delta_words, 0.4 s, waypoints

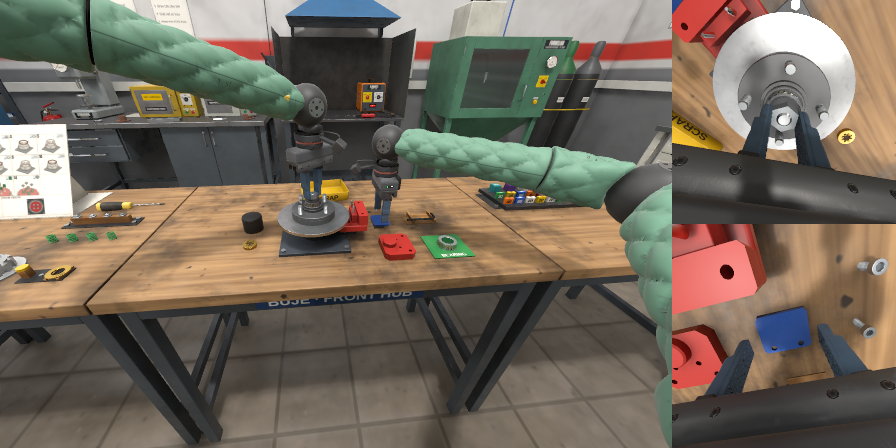R 139 366 663, 0 100 0, -9 0 100, 72. L -63 272 598, 0 100 0, -71 0 -71, 26. Base. Head -6 31. Camera 409, 0 53 85, 100 0 0

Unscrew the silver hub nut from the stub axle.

R right 0 tipaway 0 L right 1 down 1 ccw 40 close 26 B500500500
